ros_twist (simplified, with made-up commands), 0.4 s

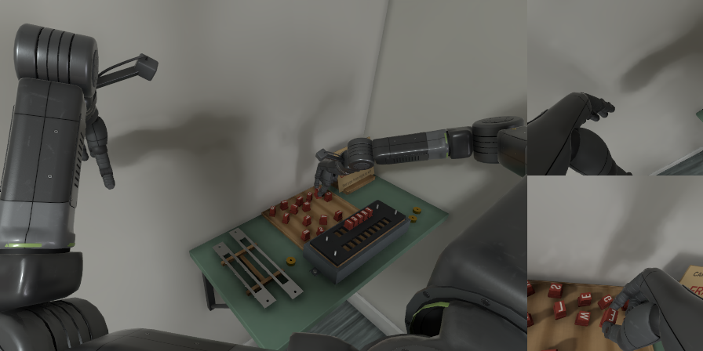R 578 -306 82, 11 22 -97, 90 -44 0, 5, tips 15 32 124, 16 61 125, 7 44 70, -10 40 62, -21 40 56. L 556 287 414, 0 0 -100, -100 0 0, 96, tips 15 12 123, 21 -106 124, 4 -106 125, -13 -107 122, -28 -104 102. Base. Camera 18 349 704, 66 -51 -56, -61 -79 0

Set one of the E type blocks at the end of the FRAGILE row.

right_twist: {linear: {x: -0.171, y: 0.091, z: 0.104}, angular: {x: -0.13, y: 0.19, z: 0.50}}
right_gripper: {position: 0.000}
right_thumb: {thumb_x: 0.000, thumb_y: 0.000, thumb_z: 0.000}
right_index: {index_x: 0.000, index_y: 0.000, index_z: 0.000}
right_middle: {middle_x: 0.000, middle_y: 0.001, middle_z: -0.008}
right_ring: {ring_x: 0.000, ring_y: 0.002, ring_z: -0.008}
right_little: {little_x: -0.002, little_y: 0.001, little_z: -0.006}
left_twist: {linear: {x: -0.001, y: 0.000, z: 0.000}, angular: {x: 0.00, y: 0.00, z: 0.00}}
left_gripper: {position: 0.096}
left_thumb: {thumb_x: 0.000, thumb_y: 0.000, thumb_z: 0.000}
left_index: {index_x: 0.000, index_y: 0.000, index_z: 0.000}
left_middle: {middle_x: 0.000, middle_y: 0.000, middle_z: 0.000}
left_ring: {ring_x: 0.000, ring_y: 0.000, ring_z: 0.000}
left_little: {little_x: 0.000, little_y: 0.000, little_z: 0.000}
cmd_vel: {linear: {x: 0.000, y: 0.000}, angular: {z: 0.000}}
